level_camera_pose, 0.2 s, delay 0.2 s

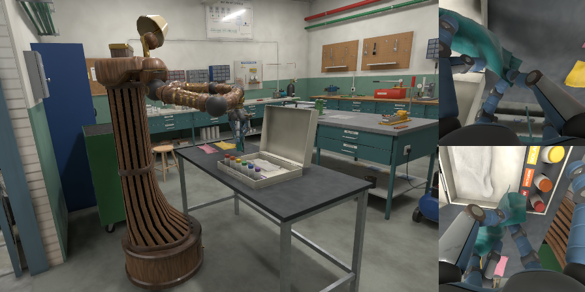R 109 377 1651, -1 100 1, -99 -1 14, 0, tips 0 -18 177, 115 0 177, -2 1 178, -123 -1 175. L 114 375 1831, 0 100 0, -99 0 14, 0, tips 0 0 176, 115 0 177, 0 -18 176, -127 0 172. Base. Camera 590, -1 26 97, 100 5 0
R527594663499600501401499514000t500500500i500500500m500500500r500500500 L529594708500600500401500514000t500500500i500500500m500500500r500500500 B500500500

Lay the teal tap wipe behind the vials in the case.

R539595649500600500401500489000t500516490m502474481r494501496 L529595693500600500400500491000t500485489m500521487r498500499
